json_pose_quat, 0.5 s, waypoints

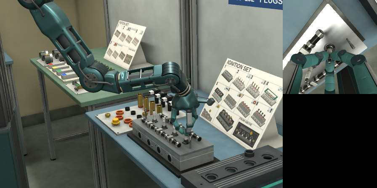R 545 -126 113, -1 0 -100, -86 -50 1, 5, tips 0 -12 150, 9 5 151, -9 5 151. Base. Camera 180 -1392 715, 16 93 -33, 98 -18 -6
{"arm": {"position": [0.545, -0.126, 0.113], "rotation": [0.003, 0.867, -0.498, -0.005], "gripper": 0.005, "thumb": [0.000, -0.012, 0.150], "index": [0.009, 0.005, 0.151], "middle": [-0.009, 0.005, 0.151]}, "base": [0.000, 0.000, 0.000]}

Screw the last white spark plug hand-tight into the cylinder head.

{"arm": {"position": [0.546, -0.125, 0.113], "rotation": [-0.001, 0.671, -0.742, 0.003], "gripper": 0.000, "thumb": [0.000, -0.005, 0.147], "index": [-0.004, -0.002, 0.143], "middle": [0.003, -0.001, 0.143]}}
